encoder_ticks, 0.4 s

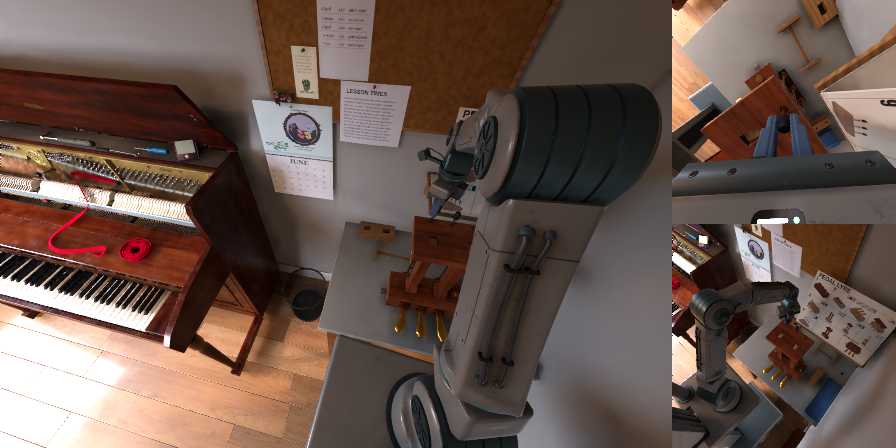R joints -21 22 -21 103 9 57 112, 538 32 419, 0 0 -100, 90 -44 0, 15. Torso joints 593. Base. Camera -3 172 921, 62 18 -76, 28 -96 0
1813,2294,1810,3225,2148,2694,3328,15,593,0,0,2048

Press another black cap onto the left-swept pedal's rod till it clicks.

1813,2296,1810,3226,2149,2691,3327,0,593,0,0,2048
